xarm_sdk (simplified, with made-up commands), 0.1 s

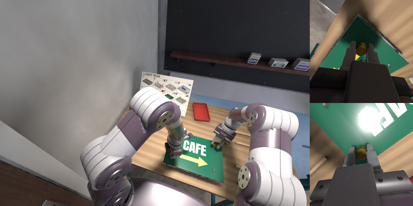R 467 -209 109, -24 14 -96, 50 87 0, 26. L 330 25 108, 0 0 -100, 87 50 0, 26. Base. Camera 21 25 790, 68 23 -70, 32 -95 0
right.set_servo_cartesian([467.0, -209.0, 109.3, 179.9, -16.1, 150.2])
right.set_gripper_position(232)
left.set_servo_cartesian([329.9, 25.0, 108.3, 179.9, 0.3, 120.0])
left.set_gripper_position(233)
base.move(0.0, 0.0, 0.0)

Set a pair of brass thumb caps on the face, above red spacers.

right.set_servo_cartesian([466.9, -209.0, 108.5, 179.9, -16.0, 150.2])
right.set_gripper_position(143)
left.set_servo_cartesian([330.3, 24.7, 108.1, 179.9, 0.3, 120.0])
left.set_gripper_position(144)
base.move(-0.1, 0.0, 0.0)
